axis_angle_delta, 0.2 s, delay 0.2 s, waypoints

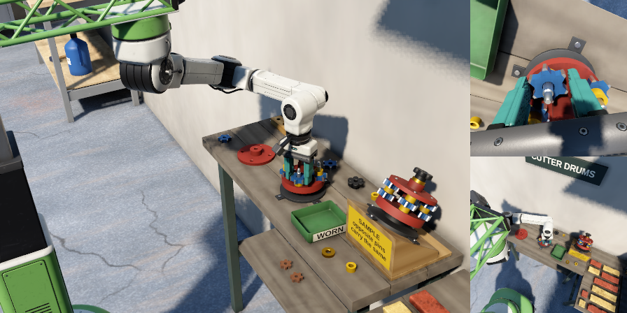R 690 -139 80, 0 0 -100, -49 87 0, 50. Base. Camera -23 -1310 990, 34 78 -52, 90 -44 -7

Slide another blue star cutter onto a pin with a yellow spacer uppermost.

position: 0.2 0.1 1.7; rotation: -0.03 -0.02 -1.00 0.5; gripper: 5.3
base: 0.0 0.0 0.0
